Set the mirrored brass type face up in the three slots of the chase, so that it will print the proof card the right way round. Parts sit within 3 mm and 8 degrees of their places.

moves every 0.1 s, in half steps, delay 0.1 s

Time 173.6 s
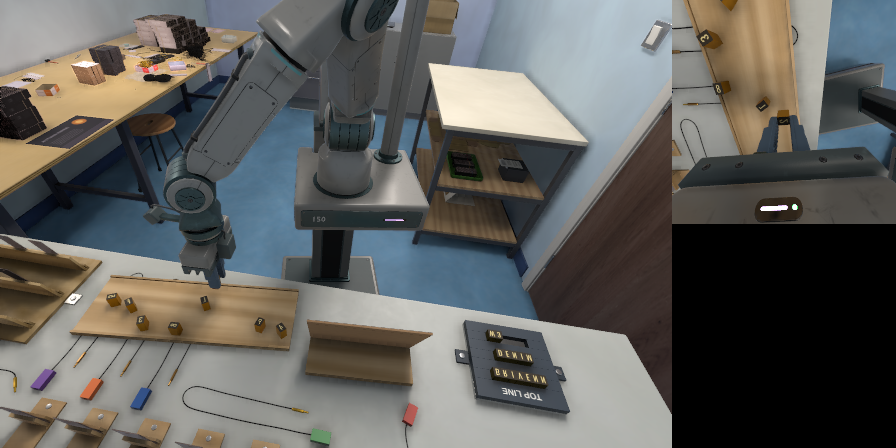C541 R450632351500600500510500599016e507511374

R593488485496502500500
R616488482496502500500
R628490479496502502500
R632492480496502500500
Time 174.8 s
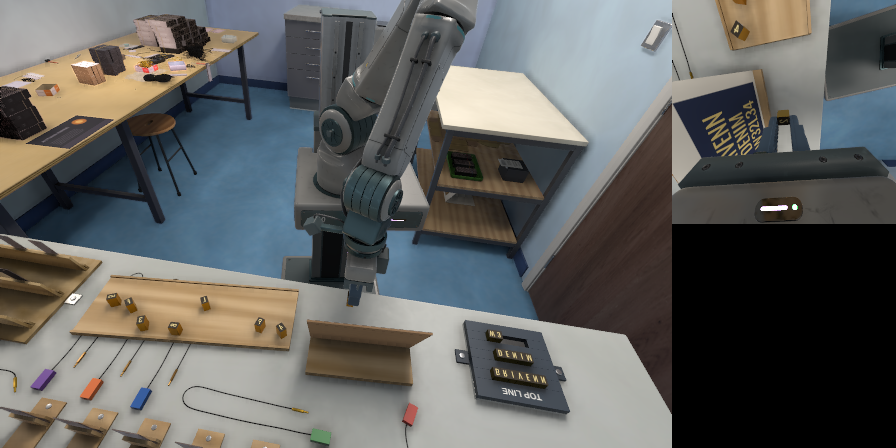C541 R516628341498600493513507599016e544503397

R633502481496502500500
R633504481496502500500e576530531
R632504480496502500500e577534529
R632504480494500500500
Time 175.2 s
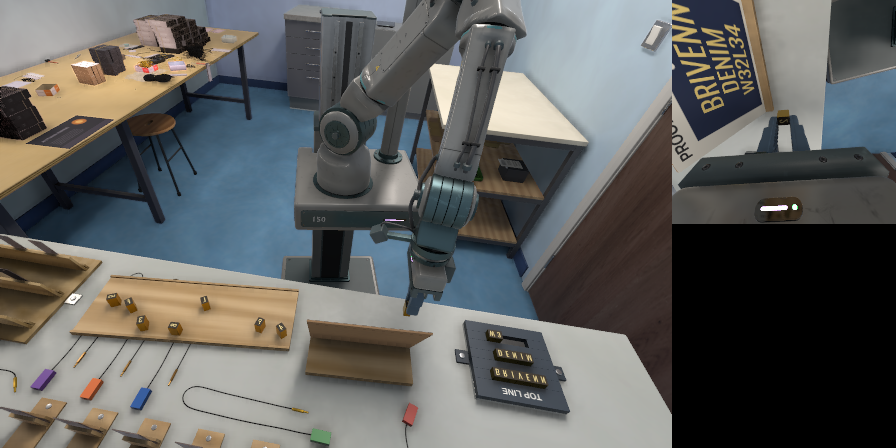C541 R546628336498599489514511598016e558507403

R632506480494500500500
R629510481
R620510482496502500500
R604510485
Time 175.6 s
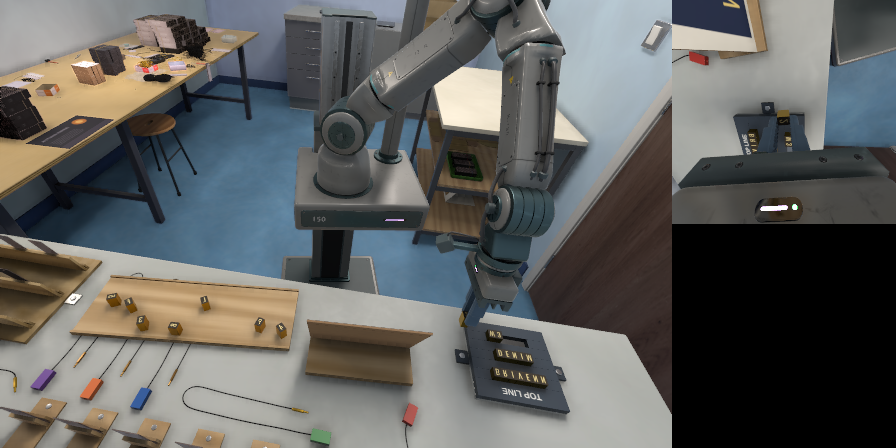C541 R570629333497599486514514598016e572515408

R584510489
R555510492497500499500
R532508493
R514504498
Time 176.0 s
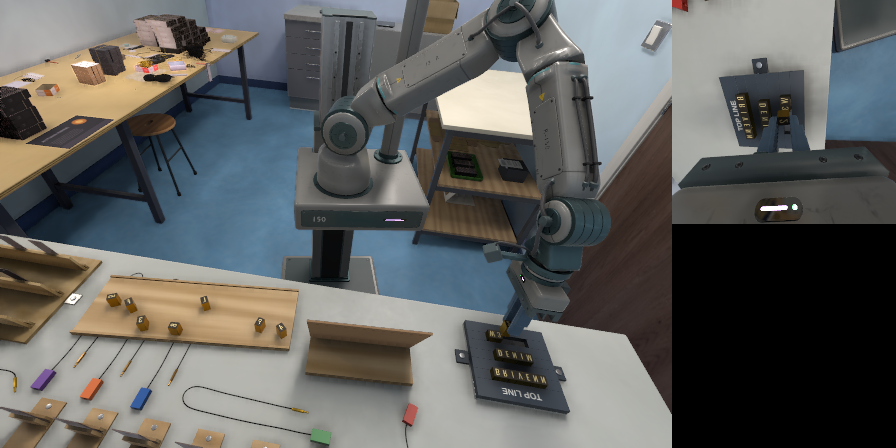C541 R590632330497599484515516598016e581523410

hold
R500500500
hold
hold
R498512501
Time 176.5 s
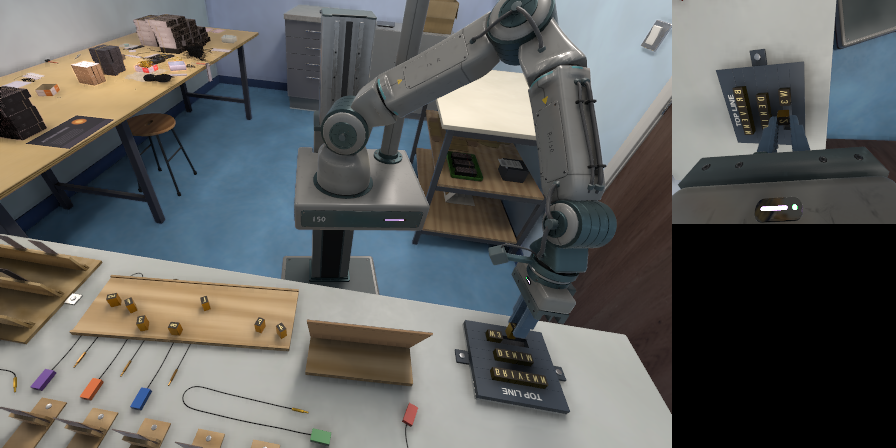C541 R592632329498599484515517597016e582524410

R498524501
R498528501501500502500
R498520501
R500512504
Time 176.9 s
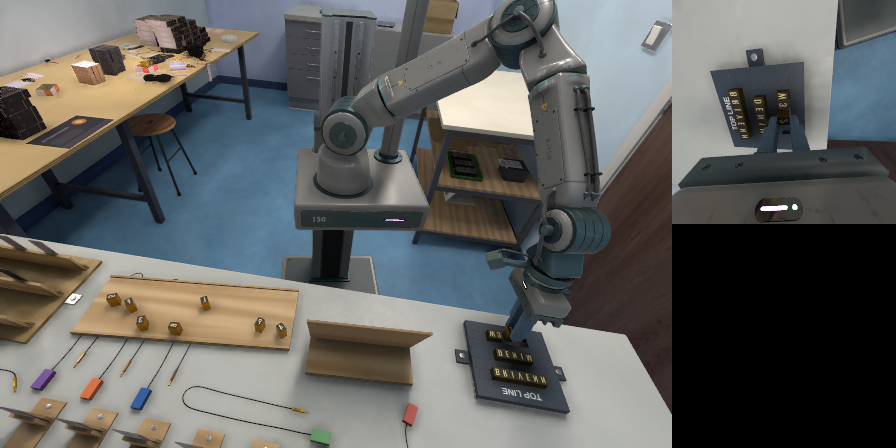C541 R592636329497599484515516597016e583526408

R499508507
R497506503508500499500
R496508502518500497500
R496512500526500496500
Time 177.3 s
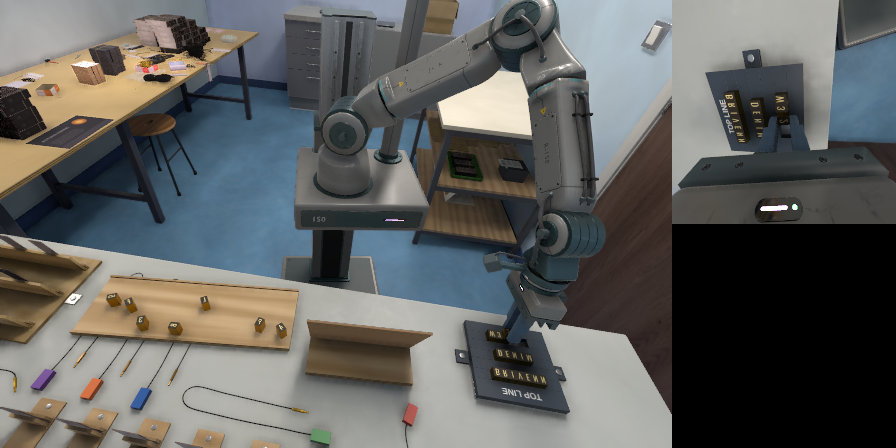C541 R592638330497599483515517597016e583527407

R496514500524500496500
R496512500514500498500
R496508502506500500500
R496504502
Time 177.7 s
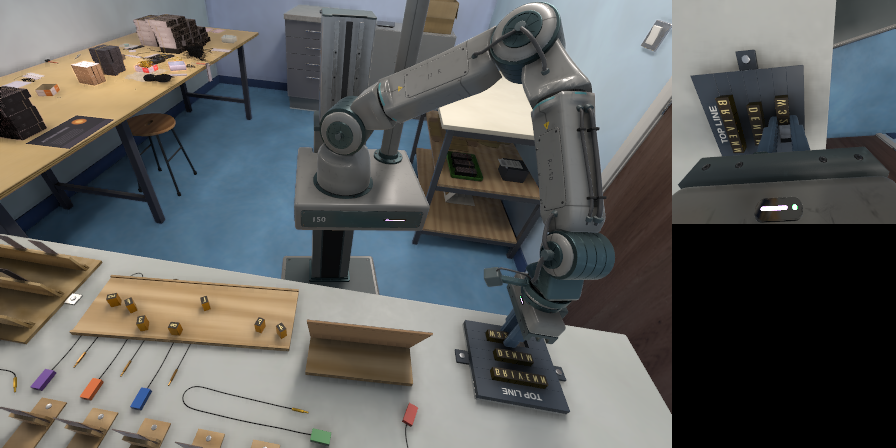C541 R591640329500600500516500599016e581529399

hold
hold
R498502501501500502510
R498500501501500502509
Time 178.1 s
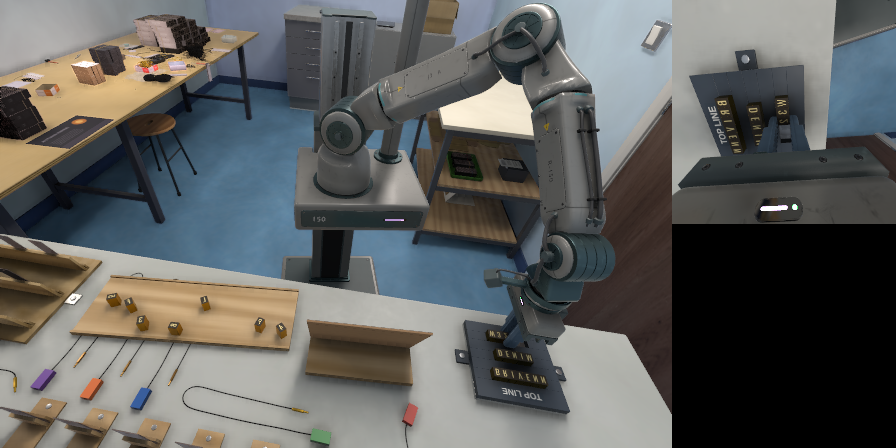C541 R591640329500600500515500599016e581529399

R500500500500500500500
hold
hold
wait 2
R499484498
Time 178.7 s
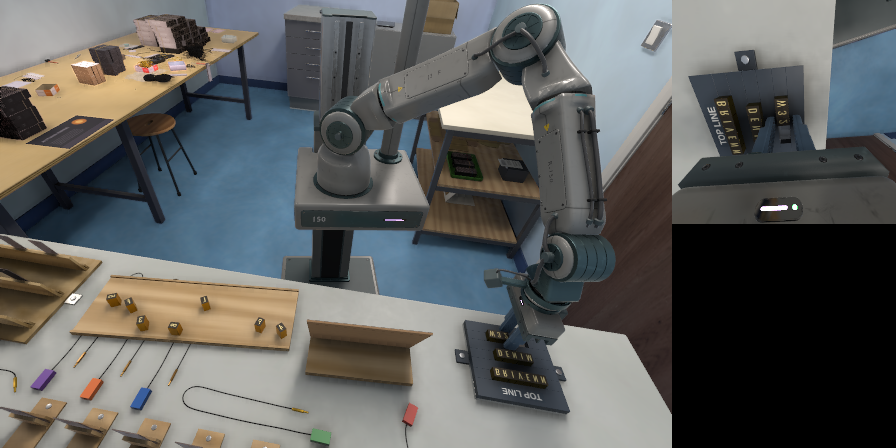C541 R591641329499600500515500599025e581529399

R496472500
R486470504500498500500
R467482509500496500500e489482509
R436486514500492500500
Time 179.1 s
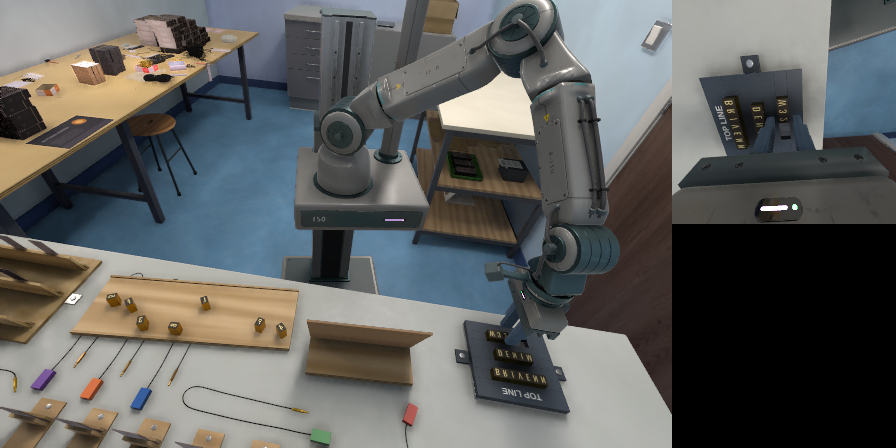C541 R590636330499600500515500599025e580527400

R404486520500490500500
R380486524500486500500
R368488527500484500500
R363490525501484502500
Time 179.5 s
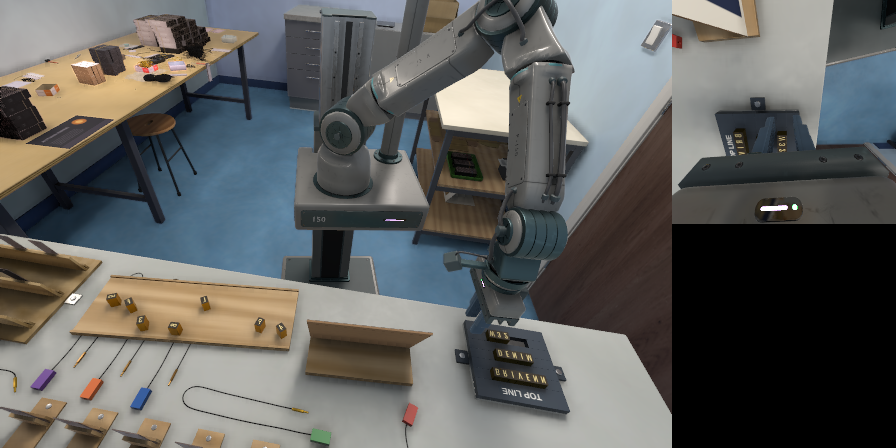C541 R570634334500600500507500600025e572519400

R362492523501484502500
R363494520500484500500
R363494520500484500500e431470479
R361494519501484502500
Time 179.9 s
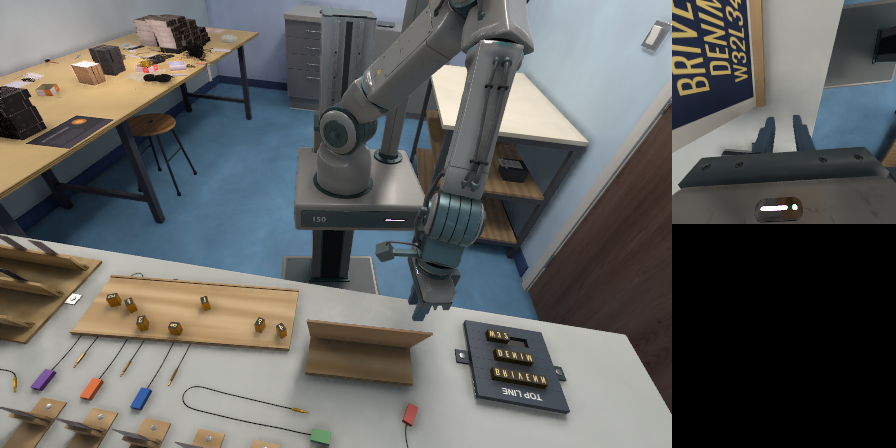C541 R543632338500600500495500600025e557509397

R362496516501484502500
R360498513501484502500
R359498511500484500500
R359500511500484500500
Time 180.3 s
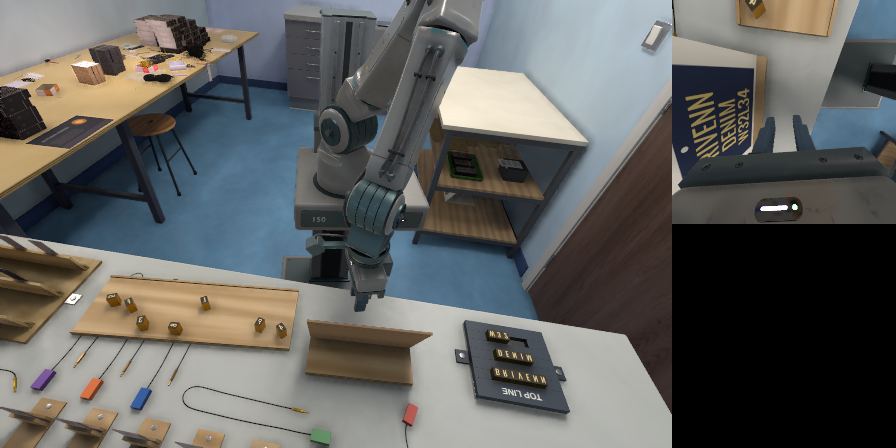C541 R518631341500600500485500599025e543505392

R361500510500484500500
R360502508501484502500
R362502506501484502500e433514459
R361504504501484502500
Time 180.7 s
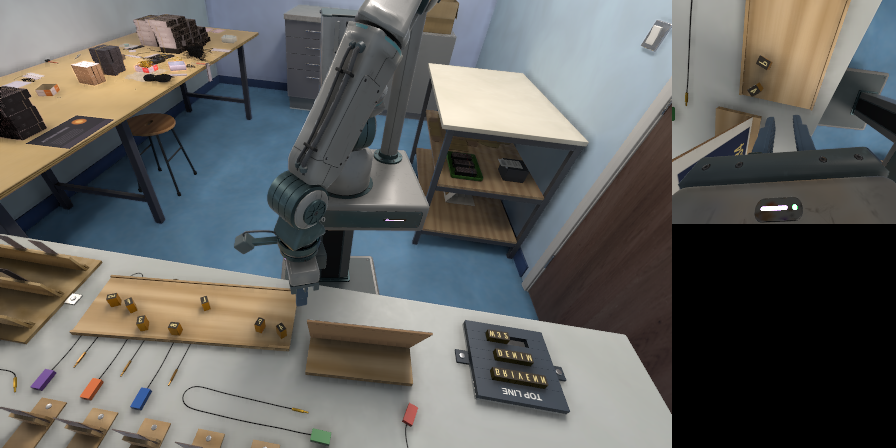C541 R487631343500600500473500596025e526504385

R361504499500482500500
R363506499500484500500
R371508497500484500500
R391510498501488502500
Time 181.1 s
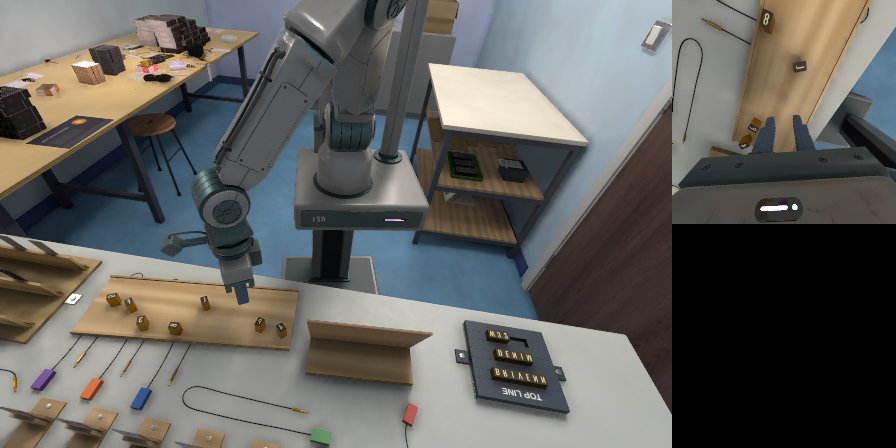C541 R459632343500600500462500593025e511508377

R412510497501490502500
R441508499500492500500
R465508499
R485504500
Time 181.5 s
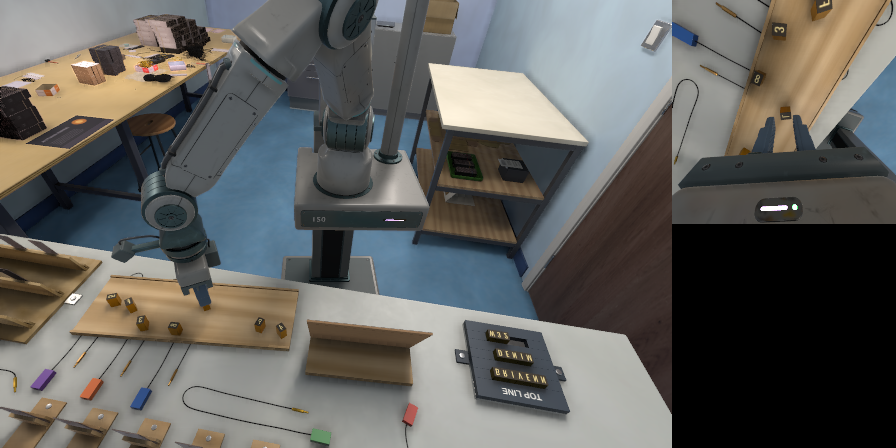C541 R443634342501600500456500590025e499514372

R496502500
hold
hold
hold
R499508498
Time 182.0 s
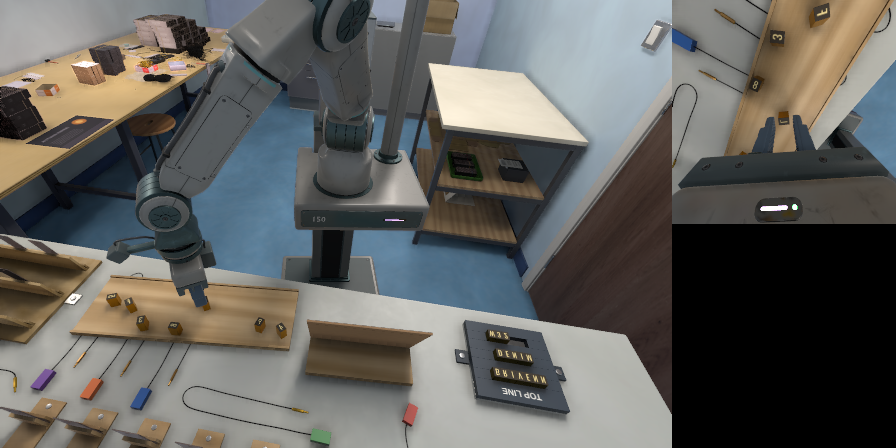C541 R442635342500600500456500590025e497514371

R499516498
R499522498
R500522500
R500516500
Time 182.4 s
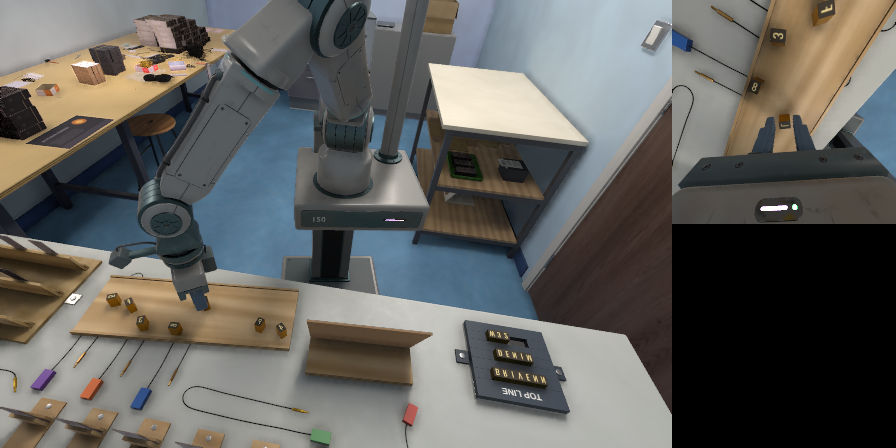C541 R442638342500600500456500590025e496516370

R500512500
hold
hold
hold
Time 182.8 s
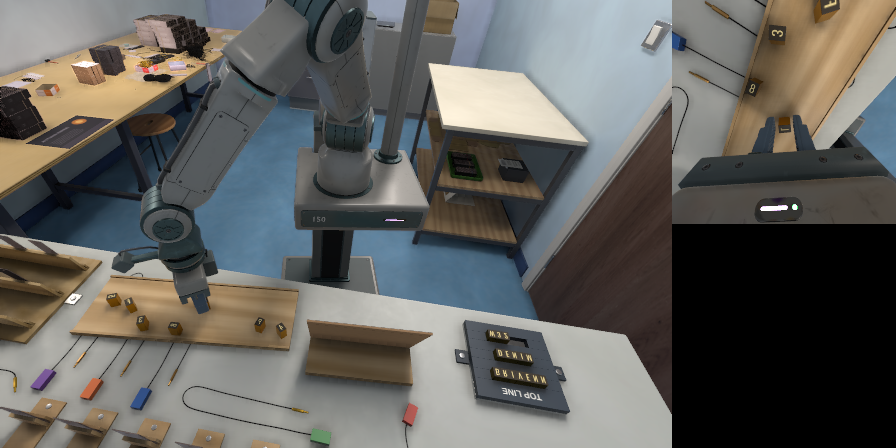C541 R442640342500600500456500590025e495517369

R500500500500498500475
hold
hold
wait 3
R500490500
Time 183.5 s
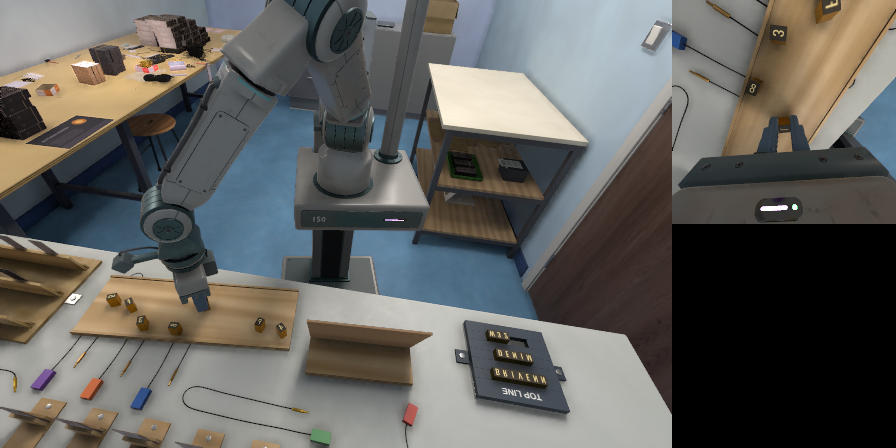C541 R442640342500600500455500589016e495517369

R500476500
R500462500
R503454501e524480516
R515464500501494502500e526482515
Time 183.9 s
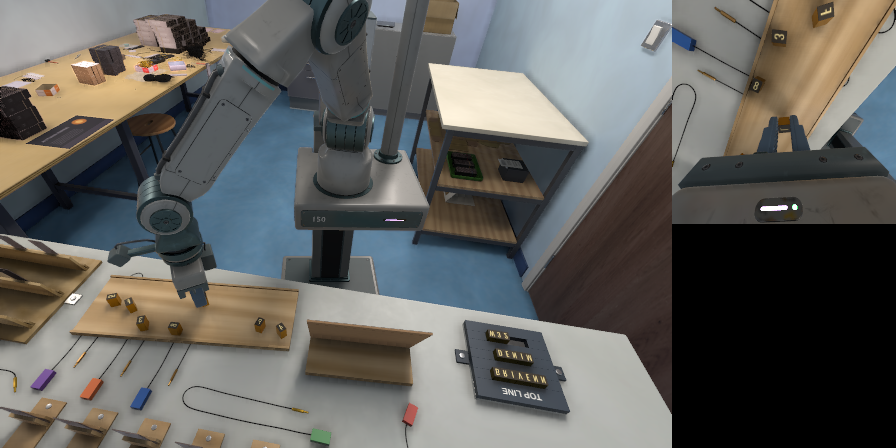C541 R442635342500600500455500589016e497515371

R533478497501484502500e528482516
R568488496503468501500
R599488493503454501500
R627488493503442503500
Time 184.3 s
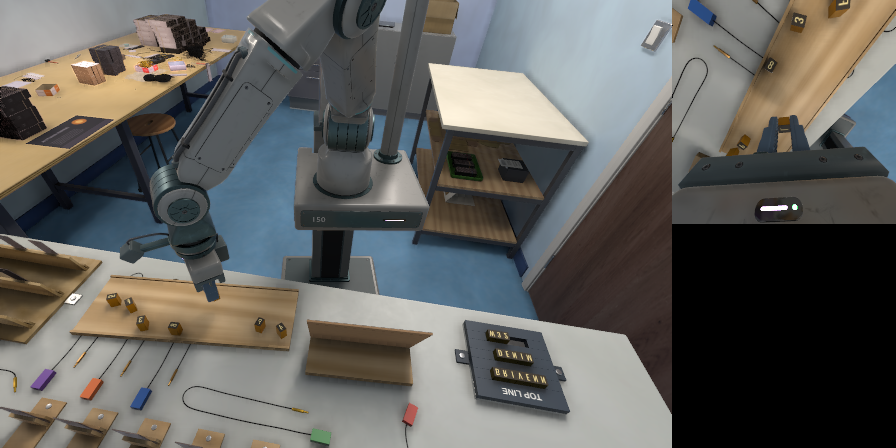C541 R451631342499600501442499582016e503511374

R638490492503436503500
R640492494503434503500
R640494494503434503500
R642494493502434504500
